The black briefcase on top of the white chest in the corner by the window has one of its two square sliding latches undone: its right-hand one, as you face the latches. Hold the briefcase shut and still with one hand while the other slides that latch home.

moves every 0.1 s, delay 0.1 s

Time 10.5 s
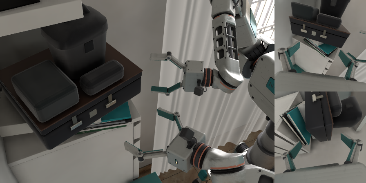C547 R514675435401507515493400501144e584638502 L507673375423521561562500578144e638677319

R500500500
hold
hold
hold
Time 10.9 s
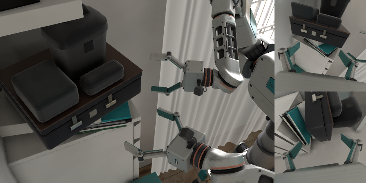C547 R514675435401507515493400501144e584638502 L507673375423521561562500578144e638677319

hold
hold
hold
hold
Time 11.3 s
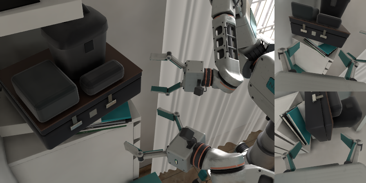C547 R514675435401507515493400501144e584638502 L507673375423521561562500578144e638677319

done
